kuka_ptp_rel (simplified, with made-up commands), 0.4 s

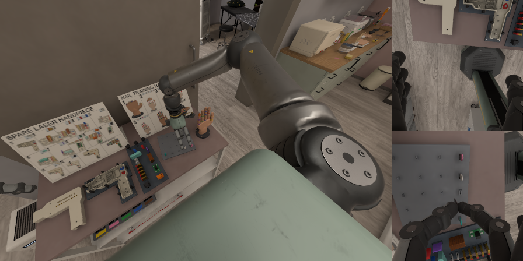R joints 100 33 -123 94 -65 14 -21, 511 -210 137, -15 2 -99, -98 16 15, 0, tips 0 -8 144, 23 88 140, 0 6 146, -23 88 139. L joints -17 134 23 124 -64 34 -123, 427 339 390, 0 0 -100, 0 -100 0, 126, tips 0 76 145, 23 -74 147, 0 -74 147, -23 -74 147. Torso joints 817. Base. Head -35 53. Camera 116 -42 745, 49 -34 -80, -57 -82 0

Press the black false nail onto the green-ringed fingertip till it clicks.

R: PTP_REL {A1 8.55, A2 7.06, A3 -1.60, A4 1.22, A5 -6.15, A6 4.78, A7 -11.54}
R: SET_index({index_x 0.0, index_y -5.2, index_z 2.9})
R: SET_ring({ring_x 0.0, ring_y -6.9, ring_z 3.7})
